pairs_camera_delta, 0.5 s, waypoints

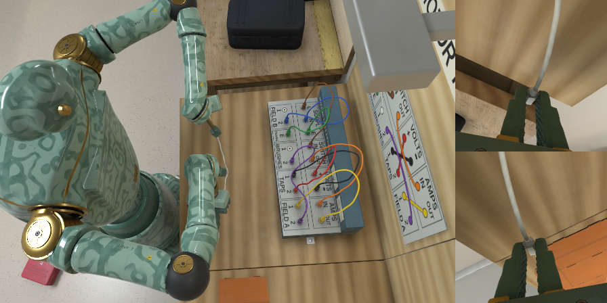R -41 211 1020, 12 79 60, 96 5 -27, 12. L -69 -148 1175, 7 -14 99, -95 30 11, 12. Base. Camera 1109, -8 -39 -92

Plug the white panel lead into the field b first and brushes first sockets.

R: position x=+84 y=-121 z=-25 rotation rx=+26.1 ry=+21.8 rz=+8.7 grip=-12 | L: position x=+87 y=-34 z=-68 rotation rx=-25.4 ry=+10.8 rz=-19.8 grip=-12 | base forward=+0 left=+0 turn_left=+0.0
